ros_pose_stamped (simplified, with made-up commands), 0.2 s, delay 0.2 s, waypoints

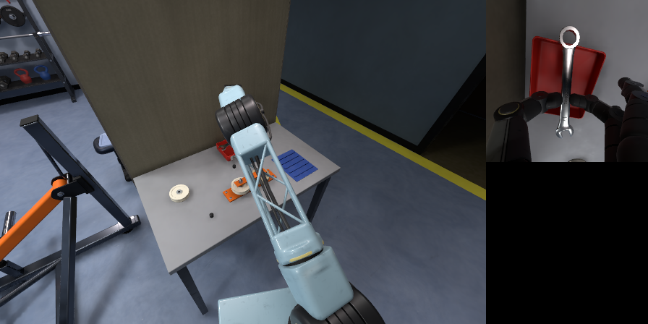R 942 97 77, -1 0 -100, -83 -55 0, 10, tips 0 -20 158, 30 100 174, 0 14 161, -30 100 173. Camera 22 191 789, 72 -11 -69, -15 -99 0
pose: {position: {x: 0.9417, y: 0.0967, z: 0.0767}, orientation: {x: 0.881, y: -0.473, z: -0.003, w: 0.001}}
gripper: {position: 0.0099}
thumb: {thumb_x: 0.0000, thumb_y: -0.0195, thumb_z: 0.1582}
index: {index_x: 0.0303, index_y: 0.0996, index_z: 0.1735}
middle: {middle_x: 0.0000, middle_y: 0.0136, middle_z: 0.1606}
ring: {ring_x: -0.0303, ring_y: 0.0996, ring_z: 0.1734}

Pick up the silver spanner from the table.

pose: {position: {x: 0.9437, y: 0.0943, z: 0.0767}, orientation: {x: 0.880, y: -0.476, z: -0.002, w: 0.001}}
gripper: {position: 0.0000}
thumb: {thumb_x: 0.0000, thumb_y: -0.0161, thumb_z: 0.1569}
index: {index_x: 0.0303, index_y: 0.1005, index_z: 0.1734}
middle: {middle_x: 0.0000, middle_y: 0.0081, middle_z: 0.1577}
ring: {ring_x: -0.0303, ring_y: 0.0997, ring_z: 0.1733}
